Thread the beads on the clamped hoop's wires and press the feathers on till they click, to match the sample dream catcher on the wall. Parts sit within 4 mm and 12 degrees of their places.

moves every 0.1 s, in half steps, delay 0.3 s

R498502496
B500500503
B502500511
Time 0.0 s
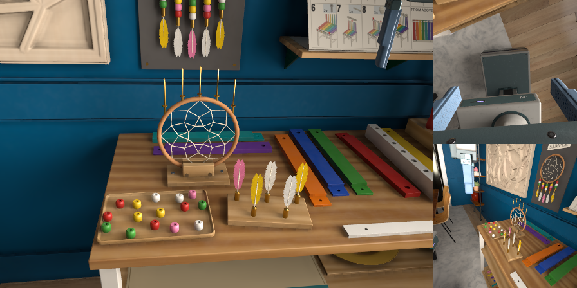C529 R569531361500600499599500484110e544472272

B505500523
B508500537
R493502500 B511501548
B514501558
B516501565
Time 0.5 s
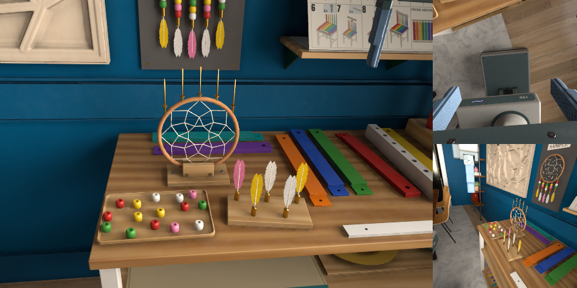C529 R565531364500600499599500489110e544472273

R496502502 B516501572
B517502580
B519502579
R519506512499500502500 B519502576
B518501575
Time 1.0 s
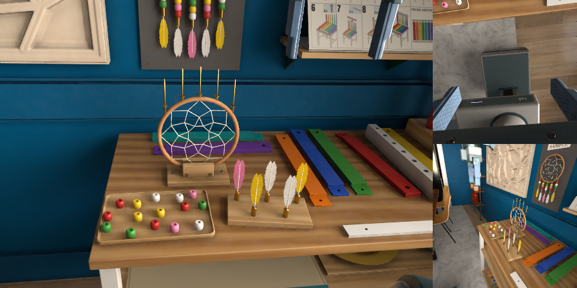C529 R536530370501600500599499512110e543472282

B517502574
R478510513 B516501569
B515501562
R476506502 B513501553
B511501545
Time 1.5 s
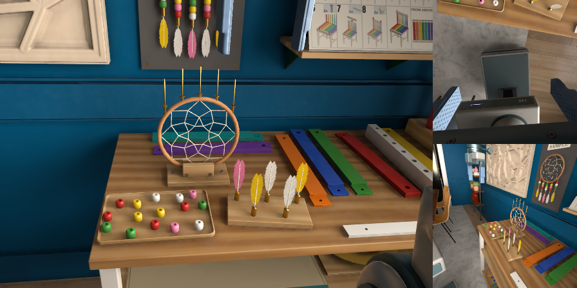C529 R512531374499600500592501540110e537472293

B508501534
R509500502 B505501521
B502501510
R526498502
hold
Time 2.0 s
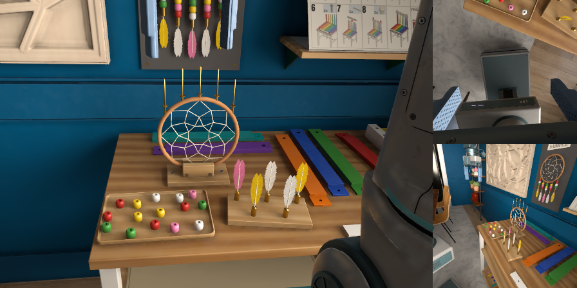C529 R488532373501600500583499555110e532472299

hold
hold
hold
hold
hold
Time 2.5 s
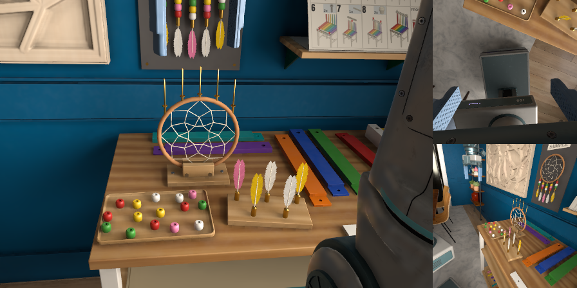C529 R493531373500600500583500556110e532472296

hold
hold
R504516508500500500460 B500500500
R508534519502502501460
R500560533502504501460
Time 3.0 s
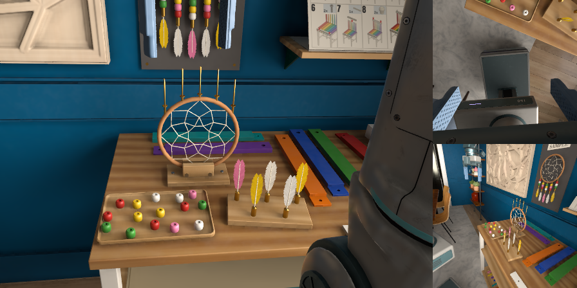C529 R489532373501600500583500556110e532472297

R490580540503506502460
R487592548505508504465
R489596552509512504500
R493598552511516506500
R494598551512516507500
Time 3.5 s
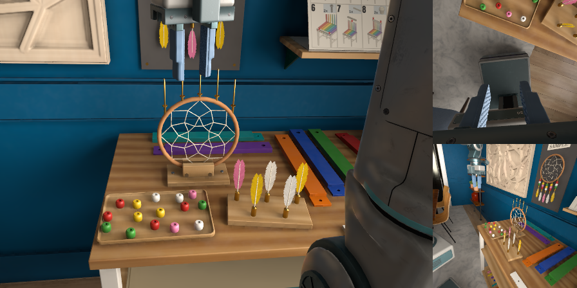C529 R489545380499600501585500553030e531472302

R490598553512516507500
R490598553512516507500
R493598552512516504500
R493598552512516504500
R490598553514516505500
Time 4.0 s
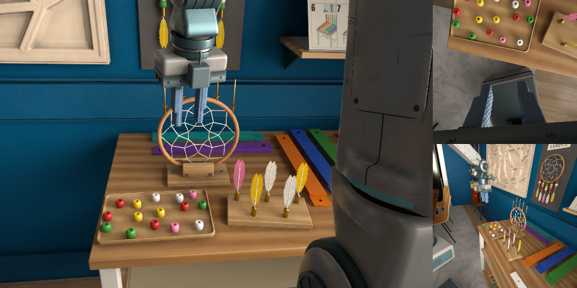C529 R487571394495599511592500540030e528474317

R492598554514516505500
R492596554512516504500
R492596554512516504500
R493598552513516502500
R494598548513516502500
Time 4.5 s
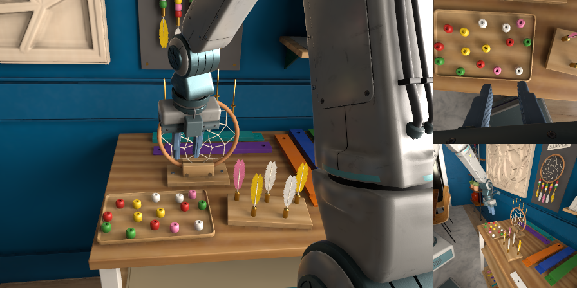C529 R486597409494597523597500526030e521481337

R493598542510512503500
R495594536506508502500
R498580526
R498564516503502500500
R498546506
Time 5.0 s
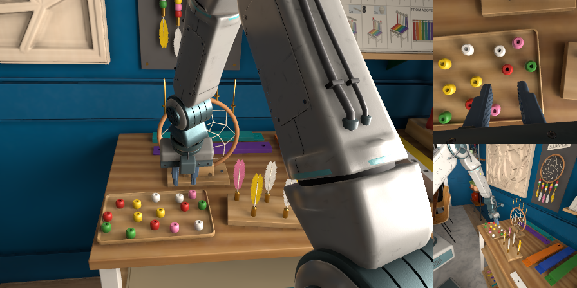C529 R485623422495594533599500513030e507495354

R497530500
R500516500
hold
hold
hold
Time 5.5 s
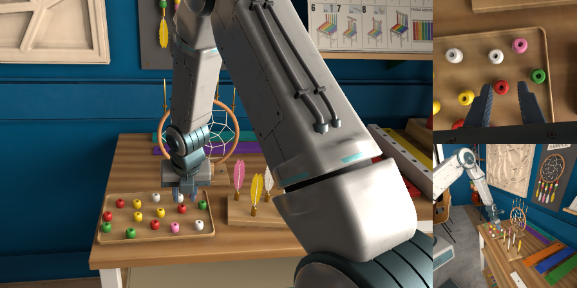C529 R484637425496594534599500512030e499506362

R490506490
R479512482
R477524480
R484536485
R492536491
R497524498
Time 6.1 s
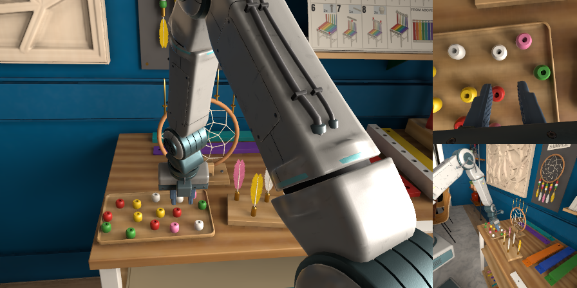C529 R482638423496594534599500512030e496507362

R500512500
hold
hold
hold
hold
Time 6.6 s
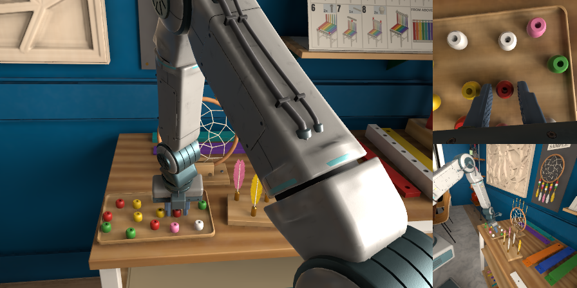C529 R480644421496594534599500512030e491512362

R500504500
hold
R499504502
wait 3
R500502500500500500480
hold
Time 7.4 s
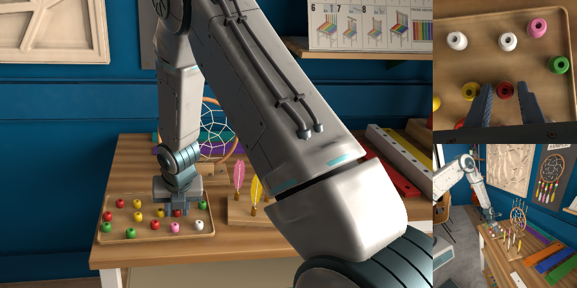C529 R480645421496594534599500512030e491512363

hold
hold
R500494500
R500476500
R498452503
R495428514
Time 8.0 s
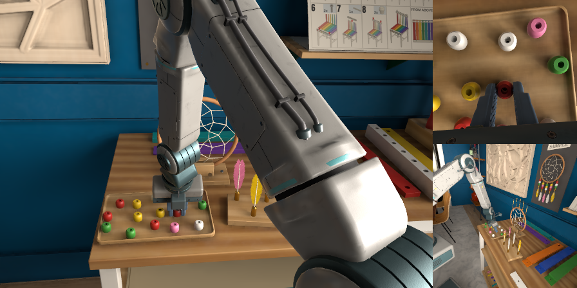C529 R480644421496594534599500512019e491512363

R492410524
R489402532
R488400536e555454476
R487400540
R488402543
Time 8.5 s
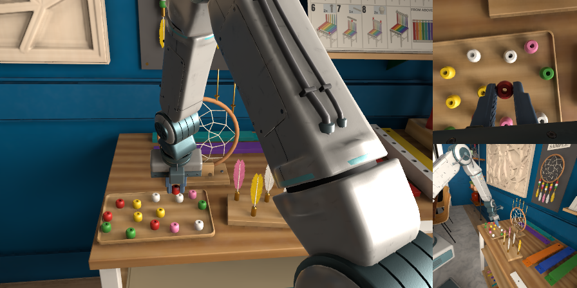C529 R479626425496594534599500512019e498502358

R485402544
R483402542
R486402542
R486404545
R484404548
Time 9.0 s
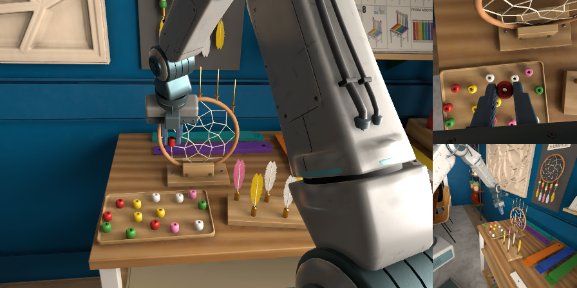C529 R476598435496594534599500512019e509493353

R485412554501500498500
R484422561
R485442564
R488470563
R490494553
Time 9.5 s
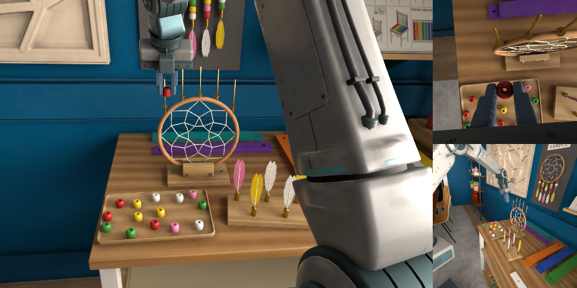C529 R472572448496594534599500512019e512492352

R492508537
R496510519
hold
hold
hold
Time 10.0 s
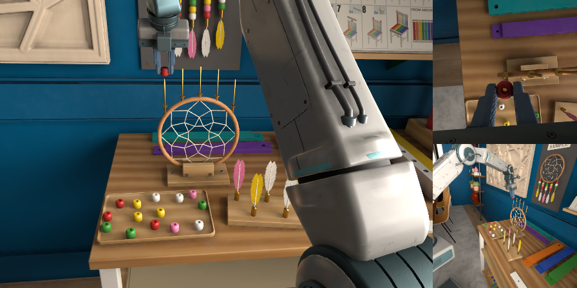C529 R469567461496594534599500512019e509501362

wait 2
R499504504
R498506509
R497510510
R496510509
R497510508
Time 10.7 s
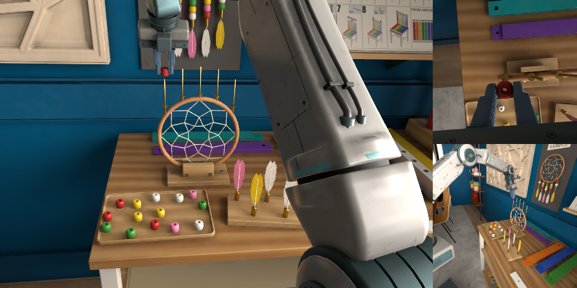C529 R469567462496594534599500512019e508503363

R496508505
R499510502
R500512500
R500512500
R500512500
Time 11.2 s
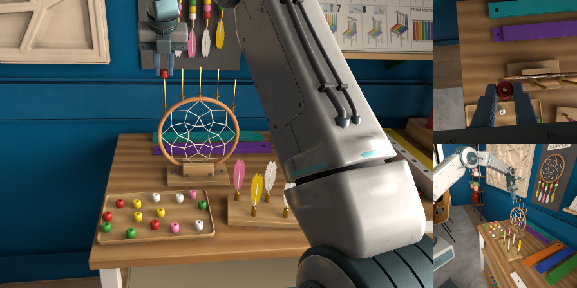C529 R469569464496594534599500512019e508505365

hold
hold
hold
R498516499
R498530499
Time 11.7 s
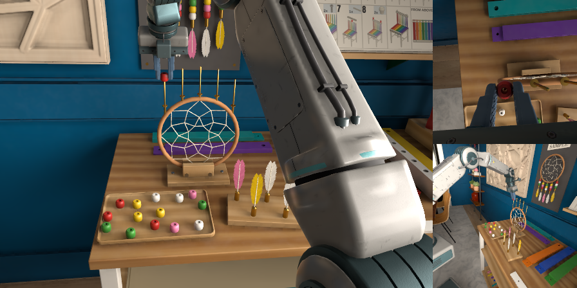C529 R469571464496594534599500512019e508505365

R498548499
R498556499
R500556497
R500546497
R500534497
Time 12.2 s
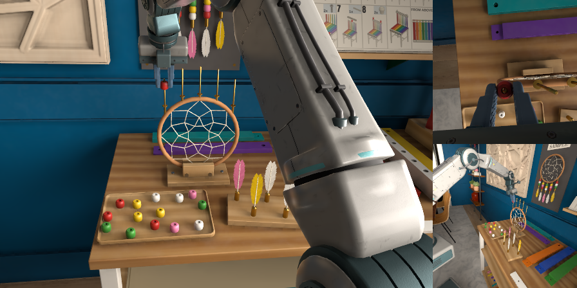C529 R469578464496594534599500512019e507506366

R498522499
R498512499
hold
hold
hold
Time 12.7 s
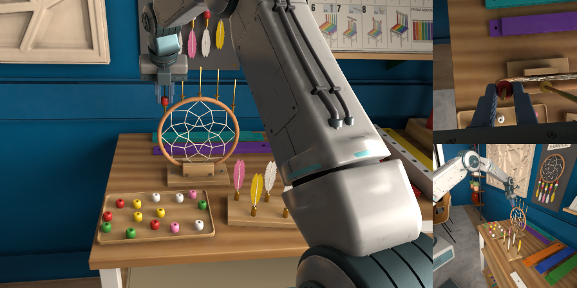C529 R469587464496594534599500512019e506508367

R500502500500500500511
hold
hold
hold
R500500490
R502498474
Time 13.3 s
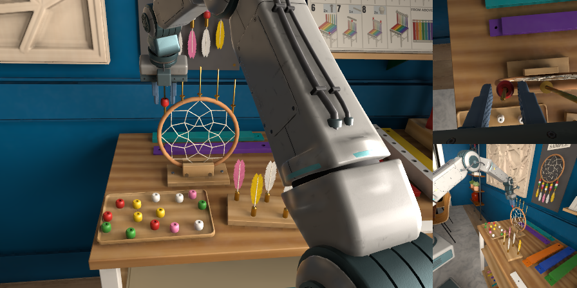C529 R469588464496594534599500512030e506509368

R504504451
R507518428
R505540416497500500500
R502562417494498501500
R500580423493500500500
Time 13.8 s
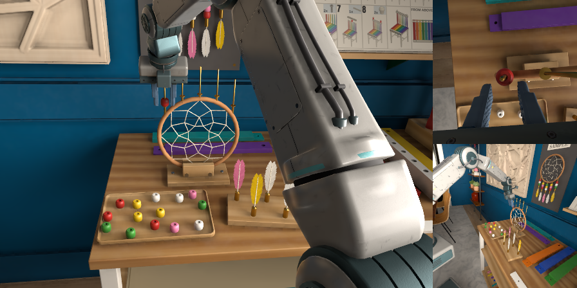C529 R469588459496594534599500512030e507504364

R500588427491500498500
R497592430491500498500
R499594434493500500500e485512506
R500594440493498500500
R501592446494500498500
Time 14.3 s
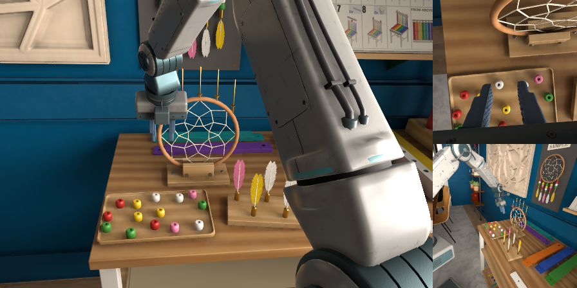C529 R470604437496595530599500512030e505498357

R498584459496500499500
R498572473
R502556487
R501540496
R498522499
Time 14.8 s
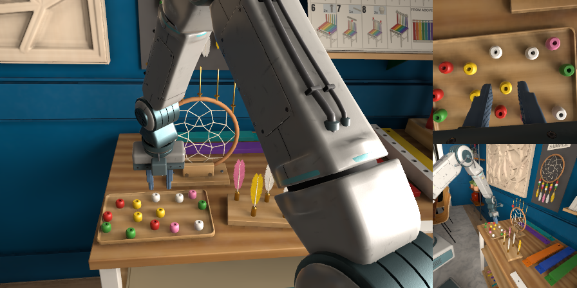C529 R470628422497597525599500513030e498504360

R498510499
hold
R500502500
hold
R499508502
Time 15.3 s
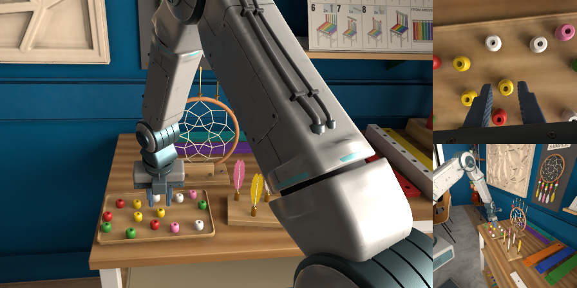C529 R470637421496597524599500513030e495509363

R500516500498500499500
R500526500
R500532500
R498530499
R498522499
R500514500
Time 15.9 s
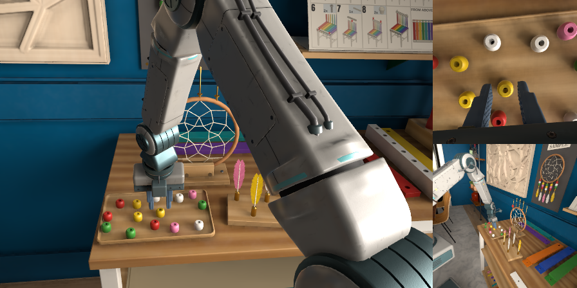C529 R470640421497597524599500513030e494511364

hold
hold
hold
R500502500500500500480
hold
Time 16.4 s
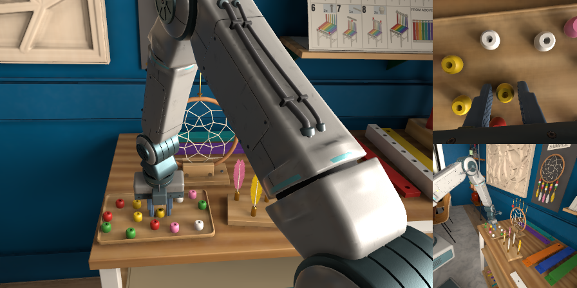C529 R470645421497597524599500513030e492515365

hold
hold
R498494499
R498478499
R501454506
R505430514
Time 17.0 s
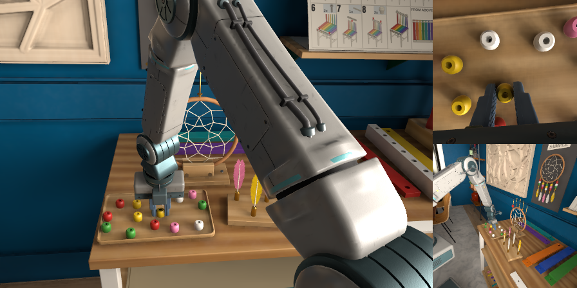C529 R470645421497597524599500513020e492515365

R506414522
R509408532
R511406538
R512404541
R513404542
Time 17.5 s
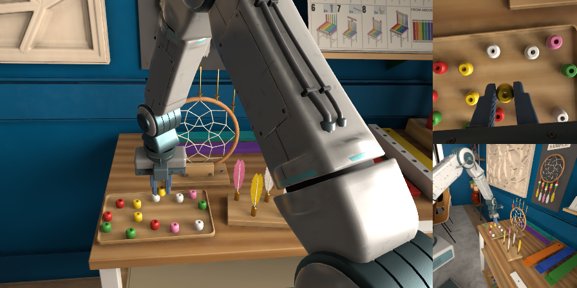C529 R471627424497597524599500513020e499506361

R515406544
R515408544
R512406544
R514406545501500498500
R513406542
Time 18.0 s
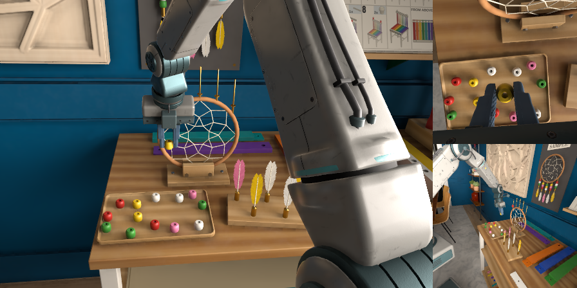C529 R475601435497597524599500513020e509497357

R514408545
R513408550e516504512
R511418556e512516524
R510428563
R505450564
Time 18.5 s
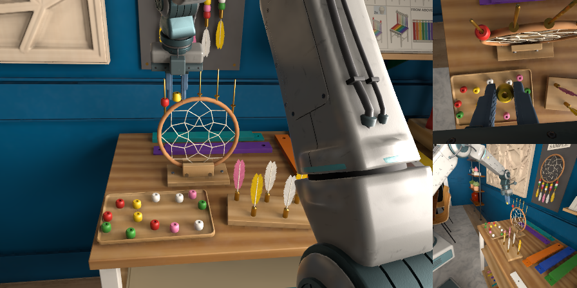C529 R479574447497597524599500513020e514494356

R499476562
R497496550
R496508535
R498510519
hold
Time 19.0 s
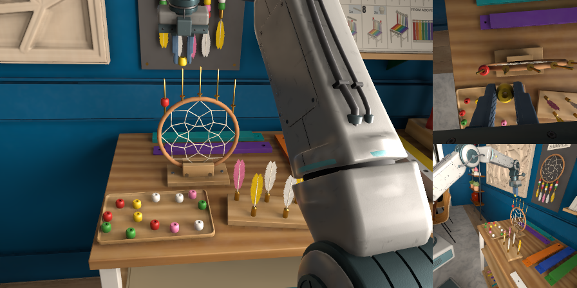C529 R480560463497597523599500513020e514503366

hold
R498502499
hold
hold
hold
R498502499
